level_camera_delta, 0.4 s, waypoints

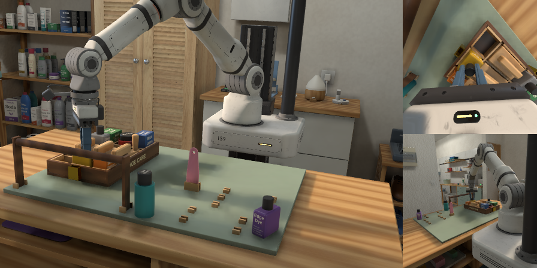R -288 343 1030, 0 100 0, -42 0 91, 22. Base. Camera 440, 1 27 96, 100 -5 0

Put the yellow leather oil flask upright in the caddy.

R500500500500500500512 B500500500
